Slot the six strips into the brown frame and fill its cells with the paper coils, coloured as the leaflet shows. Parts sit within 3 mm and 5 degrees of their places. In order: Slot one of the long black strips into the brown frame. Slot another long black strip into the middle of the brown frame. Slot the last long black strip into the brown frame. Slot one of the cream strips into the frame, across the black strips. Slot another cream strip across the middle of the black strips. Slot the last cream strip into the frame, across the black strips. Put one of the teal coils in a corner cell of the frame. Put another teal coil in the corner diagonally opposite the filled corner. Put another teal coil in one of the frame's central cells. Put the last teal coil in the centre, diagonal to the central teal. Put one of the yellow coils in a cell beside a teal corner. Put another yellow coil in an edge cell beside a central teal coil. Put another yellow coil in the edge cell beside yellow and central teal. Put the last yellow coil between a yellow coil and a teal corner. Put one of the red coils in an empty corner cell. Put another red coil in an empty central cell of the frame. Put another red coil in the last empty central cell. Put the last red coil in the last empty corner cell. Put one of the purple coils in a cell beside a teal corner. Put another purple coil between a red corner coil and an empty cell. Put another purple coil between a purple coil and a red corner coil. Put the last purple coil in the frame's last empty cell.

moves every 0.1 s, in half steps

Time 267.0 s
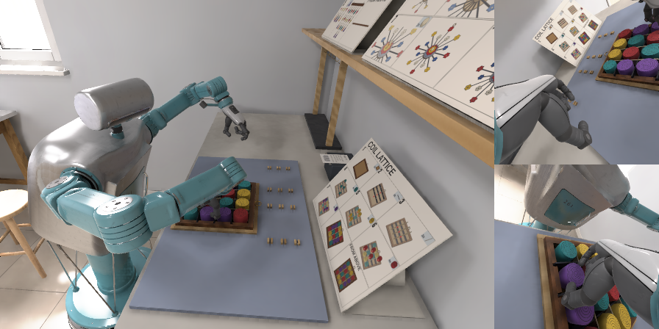C531 R469646415500600500434500575026t516518607i516575608m506544563e438597351 L489620501500600500416500554033t515486609i515420610m506457574e433595574

R500496500t500497502i500503501
R500472500500512500500t500497501i499504502m500499504e491480496
R500444500500526500500m500500506e478468487
R499430498500540500500t500498500m500500506e470466479
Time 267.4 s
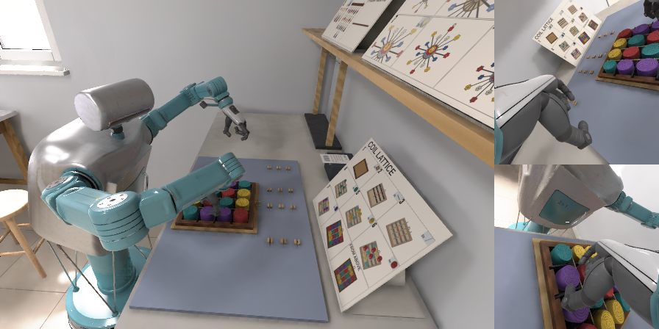C531 R469640415500600500441500581032t516515609i515580609m506544567e436594349 L489620502499600500416500554033t515486609i515420610m506457574e433595574

R500430498500550500500m500500506e463464473
R501432494502556500500m500499505e457462473
R501434488502556500500
R505448468500556500500m500500502
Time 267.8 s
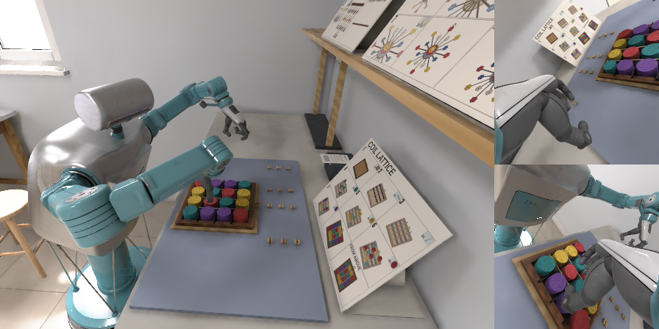C531 R469625414500600500476500597033t516514609i515580610m506543573e427586344 L489620502500600500416500554033t515486609i515420610m506457574e433595574

R511462451500556500500
R514478442502556500500e452510458
R513492435500554500500
R514500431500554500500
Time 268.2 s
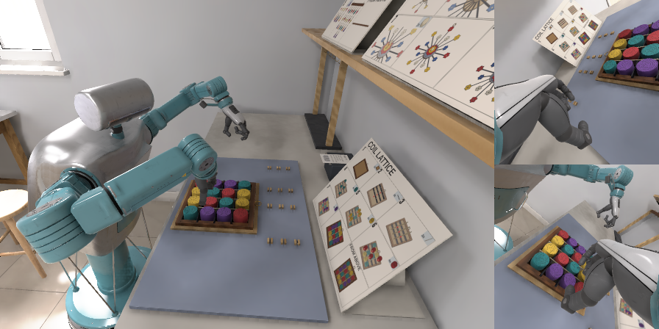C531 R472620402499600500516500599033t516514609i515580610m506543574e417587335 L489620501500600500416500554033t515486609i515420610m506457574e433595574

R514500431500556500500
R514500433500556500500e454520469
R515500434500556500500e459520474
R515500434500556500500e464522477
